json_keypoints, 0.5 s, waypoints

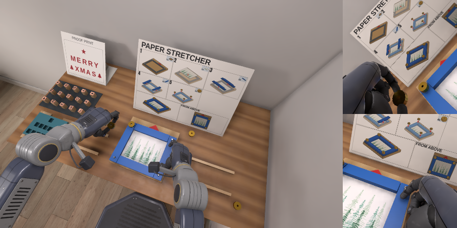R 407 -59 846, 0 43 -90, 100 -2 -1, 44, tips 17 8 124, 15 89 124, 6 43 74, -10 40 66, -22 39 59. L 427 162 912, 30 -2 -95, -92 28 -29, 11, tips 17 -28 107, 18 -64 108, 7 -45 63, -10 -43 56, -22 -41 51. Base. Camera 261 -104 1470, 45 12 -88, 33 -94 4
{"right": {"points": [406.6, -110.9, 954.6, 375.1, -58.4, 846.6, 438.7, -60.0, 846.0], "thumb": [17.0, 7.9, 123.9], "index": [15.1, 89.5, 123.7], "middle": [6.4, 43.5, 74.4], "ring": [-9.8, 40.1, 66.2], "little": [-21.6, 39.0, 59.4]}, "left": {"points": [391.6, 164.1, 1026.8, 413.3, 166.5, 907.8, 441.6, 157.9, 916.8], "thumb": [17.3, -28.4, 106.7], "index": [18.1, -63.8, 108.1], "middle": [6.7, -44.9, 62.8], "ring": [-10.4, -43.2, 55.8], "little": [-21.8, -41.4, 51.2]}, "base": [0.0, 0.0, 0.000]}

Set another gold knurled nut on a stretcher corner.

{"right": {"points": [404.6, -109.9, 946.6, 371.1, -58.2, 838.5, 436.3, -59.7, 837.3], "thumb": [14.0, 4.4, 122.9], "index": [14.8, 87.2, 124.1], "middle": [6.4, 43.5, 74.6], "ring": [-9.8, 40.1, 66.3], "little": [-21.6, 38.8, 59.8]}, "left": {"points": [340.8, 130.3, 995.8, 333.4, 132.9, 875.6, 352.8, 127.7, 876.0], "thumb": [17.1, -31.1, 105.2], "index": [19.0, -57.8, 105.5], "middle": [6.7, -44.4, 63.5], "ring": [-10.6, -43.5, 55.4], "little": [-21.0, -40.5, 52.0]}}
